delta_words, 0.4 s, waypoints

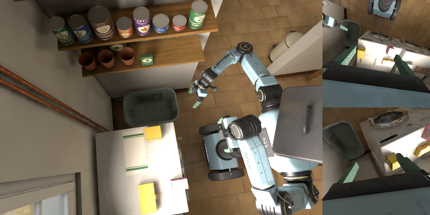R 212 1151 386, -32 88 -35, 13 -32 -94, 110. L 274 805 104, 0 100 0, 15 0 -99, 110. Camera 1355, 1 96 27, 100 -1 0

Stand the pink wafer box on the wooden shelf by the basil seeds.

R left 20 down 70 near 80 tipaway 7 ccw 1 tipleft 2 L left 1 down 1
